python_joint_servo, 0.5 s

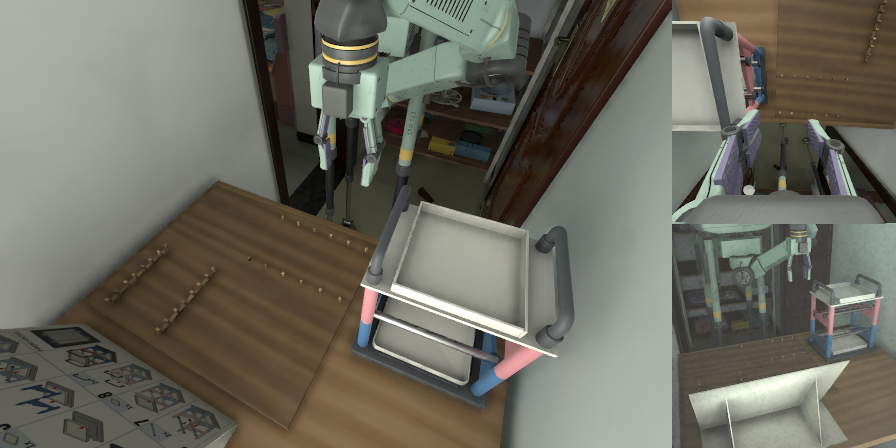R joints -68 117 62 93 -121 -113 -36, 645 100 355, 0 1 -100, -5 -100 -1, 60. Torso joints 607. Base. Camera 1006 213 643, -62 -23 -75, -34 94 0
arm.servo_j([-1.181, 2.044, 1.086, 1.627, -2.109, -1.978, -0.622])
arm.gripper.move(0.060)
torso.move(0.607)
base.move(0.000, 0.000, 0.000)

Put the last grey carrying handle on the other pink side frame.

arm.servo_j([-1.178, 2.045, 1.085, 1.617, -2.110, -1.984, -0.618])
